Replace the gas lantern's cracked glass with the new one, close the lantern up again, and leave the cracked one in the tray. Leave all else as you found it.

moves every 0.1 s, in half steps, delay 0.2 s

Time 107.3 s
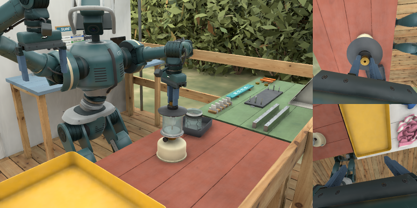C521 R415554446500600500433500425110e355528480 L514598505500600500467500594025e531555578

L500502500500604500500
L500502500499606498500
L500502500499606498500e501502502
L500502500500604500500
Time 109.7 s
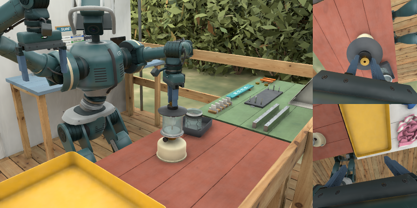C521 R415554446500600500433500425110e355528480 L514598505500600500458500591034e531555578

L500500500500394500500
L500500500501394502500
L500500500501394502500e497490500
L500500500500394500500
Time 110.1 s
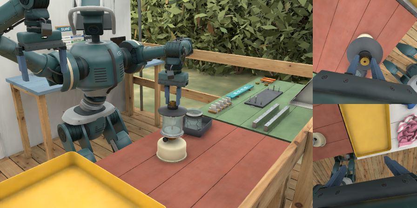C521 R415554446500600500433501425110e355528480 L514598505500600500402500521034e531553578

L500500500500394500500
L500500500500394500500e497486503
L500500500500394500500
L500498500498394501500
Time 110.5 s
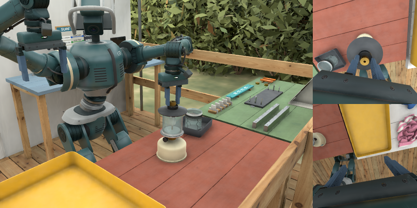C521 R415554446500600500433500425110e355528480 L514599505500600500417500443034e530550579

L500500500498394501500e497488503
L500500500501394502500
L500500500501394502500
L500500500500396500500e495484504
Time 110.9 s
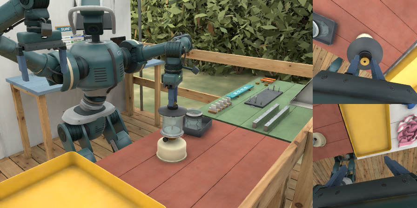C521 R415554446500600500433500425110e355528480 L514598505500600500474500403034e530548579

L500500500500412500500
L500500500500434500500
L500500500500462500500
hold
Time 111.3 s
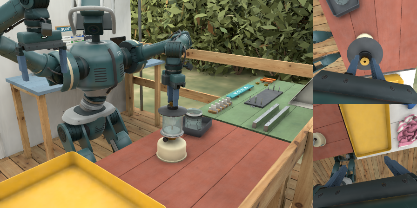C521 R415554446500600500433500425110e355528480 L514598505500600500547500412034e529545579

hold
hold
L500500500500500500485
hold
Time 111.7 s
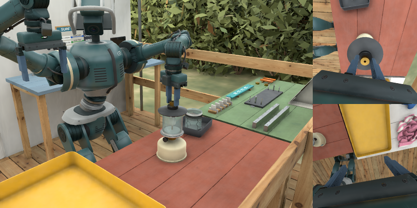C521 R415554446500600500433500425110e355528480 L514598505500600500562500421034e529545579

hold
hold
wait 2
L500500500500514500500
L500500500500538500500
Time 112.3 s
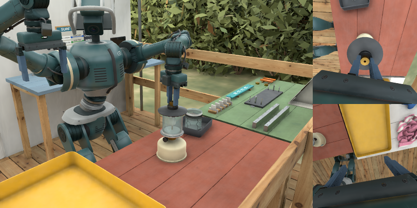C521 R415554446500600500433501425110e355528480 L514598505500600500562500421025e529545579

L500500500500564500500e502504499
L500500500500586500500
L500500500499600498500
L500500500499604498500e506514500
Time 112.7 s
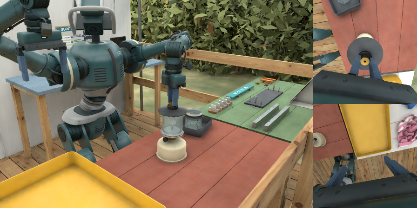C521 R415554446500600500433500425110e355528480 L514598505500600500538500407025e529546579

L500500500500604500500
L500500500500606500500e503510500
L500500500500606500500
L500500500500604500500
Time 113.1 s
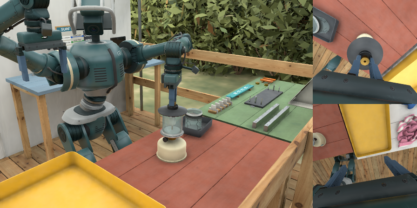C521 R415554446500600500433500425110e355528480 L514598505500600500462500407025e530549579

L500500500500606500500e502506499
L500500500500606500500
L500500500500604500500
L500500500500604500500
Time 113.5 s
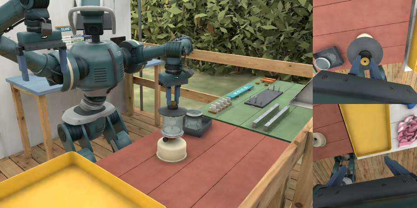C521 R415554446500600500433501425110e355528480 L514598505500600500407500464025e530551579

L500500500499606498500e502506499
L500500500499606498500
L500500500500604500500
L500500500500604500500e500506497
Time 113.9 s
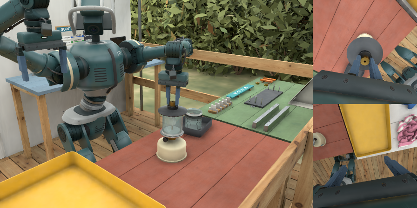C521 R415554446500600500433500425110e355528480 L514598505500600500409500542025e531553578

L500500500499606498500
L500500500499606498500
L500502500500604500500e500506497
L500502500500604500500
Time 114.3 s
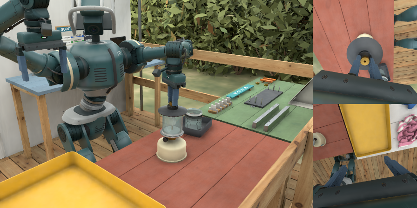C521 R415554446500600500433501425110e355528480 L514598505500600500477500597025e531556578

L500502500500606500500
L498502501500606500500e501504502
L498502501499604498500
L500502500499606498500
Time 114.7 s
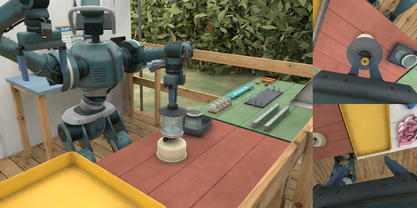C521 R415554446500600500433500425110e355528480 L514598505500600500545500589025e531557577

L500502500500596500500
L498502501500578500500
L498500501500552500500e500498500
L500500500500524500500
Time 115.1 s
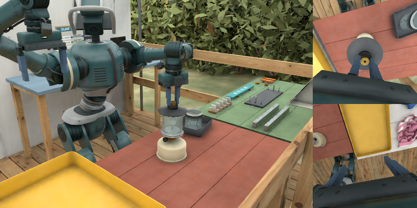C521 R415554446500600500433500425110e355528480 L514598505500600500595500532025e532558577

hold
hold
hold
L498500501500480500510
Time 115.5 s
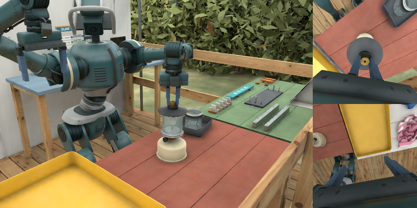C521 R415554446500600500433501425110e355528480 L514598505500600500600500508025e532558577

L498500501500458500509
L500500500501430502500
L502500499501406502500e498492501
L500502500500396500500
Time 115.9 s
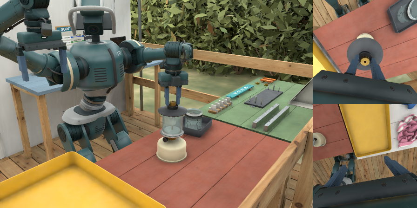C521 R415554446500600500433500425110e355528480 L514598505500600500595500530034e532558577

L500500500500394500500
L500500500500394500500e500494503
L500500500500394500500
L500498500500394500500
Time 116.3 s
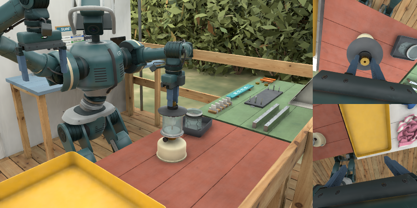C521 R415554446500600500433500425110e355528480 L514599505500600500536500593034e531557578

L500500500501394502500e498490501
L500500500501394502500
L500500500500394500500
L500500500500394500500e498492501
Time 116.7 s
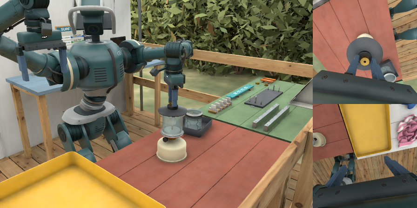C521 R415554446500600500433500425110e355528480 L514599505500600500467500594034e531555578

L501500502500394500500
L500498500500394500500e498488504
L500500500498394501500
L500500500500394500500
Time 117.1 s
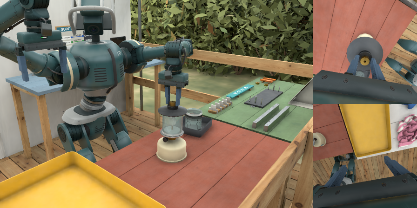C521 R415554446500600500433501425110e355528480 L514599506500600500409500541034e531554578

L500500500501394502500e497488503
L500500500500394503500
L500500500500394500500
L500500500500394500500e496486501
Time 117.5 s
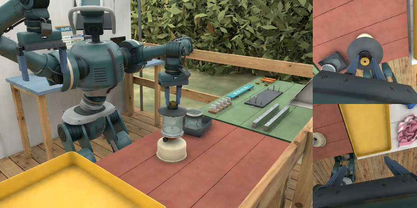C521 R415554446500600500433500425110e355528480 L514599505500600500408500462034e531551579

L500500500500394500500
L500500500500394500500
L500500500498394501500e497486503
L500498500498394501500
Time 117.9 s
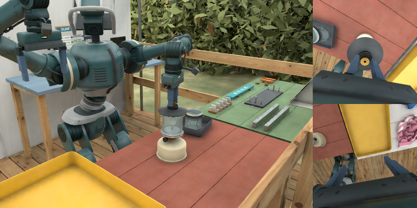C521 R415554446500600500433501425110e355528480 L514599505500600500474500403034e530549579

L500498500500396500500
L500500500501412502500e496486501
L500500500500434500500
L500500500500462500500
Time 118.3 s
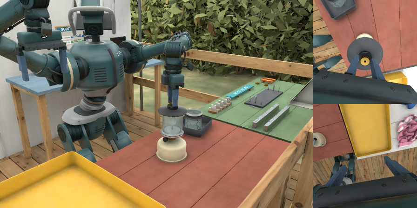C521 R415554446500600500433500425110e355528480 L514599505500600500541500409034e529546579

hold
hold
hold
L500500500500500500481
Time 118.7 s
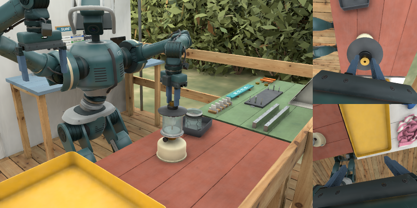C521 R415554446500600500433500425110e355528480 L514599505500600500561500421034e529545579

hold
hold
hold
L500500500500512500500
L500500500500534500500
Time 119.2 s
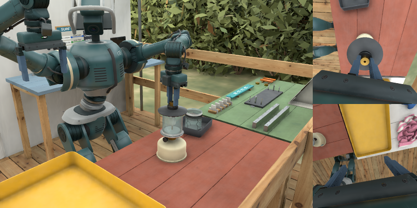C521 R415554446500600500433500425110e355528480 L514599505500600500561500421024e529545579

L500500500500560500500
L500500500500582500500
L500500500500594500500e503508500
L500500500500598500500
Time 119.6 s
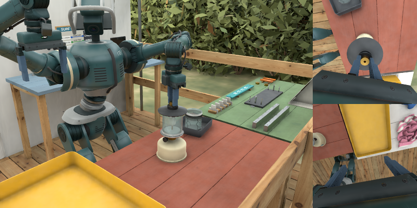C521 R415554446500600500433501425110e355528480 L514599505500600500532500405024e529547579

L500500500500598500500
L500502500500598500500
L498502501500598500500e503506503
L498502501500598500500
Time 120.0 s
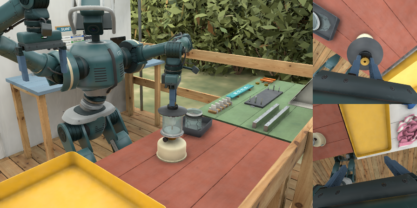C521 R415554446500600500433501425110e355528480 L514599505500600500468500405024e530549579

L500502500500598500500
L500502500500598500500
L500504500500598500500e503510500
L500504500500598500500
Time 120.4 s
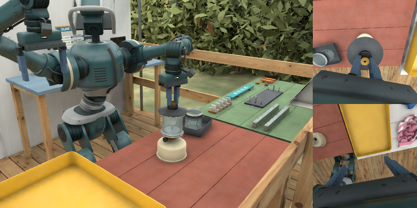C521 R415554446500600500433501425110e355528480 L514599506500600500412500453023e530551579

L500504500500600500500
L500504500500600500500e502508499
L500504500500598500500
L500504500500598500500
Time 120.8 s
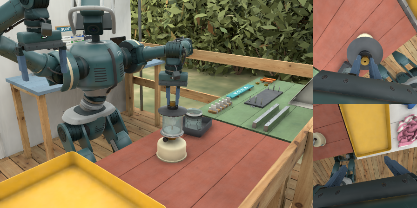C521 R415554446500600500433500425110e355528480 L514599506500600500403500526023e531554578

L500504500500592500500e501506502
L500504500500580500500
L500504500500566500500
L500504500500552500500
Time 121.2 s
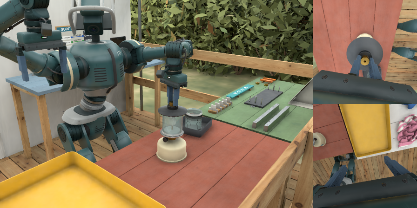C521 R415554446500600500433501425110e355528480 L514599505500600500446500584023e531555578

L498504501500544500500
L498504501500542500500
L498504501500540500500e501502502
L498504501500540500500
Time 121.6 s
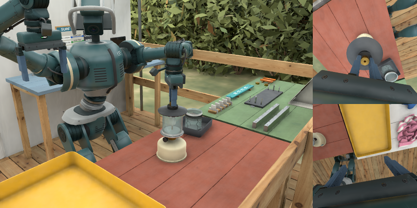C521 R415554446500600500433501425110e355528480 L514599505500600500486500599023e531556578

L498504501500542500500
L498504501500542500500
L498504501498542501500
L498504501498542501500e501496502
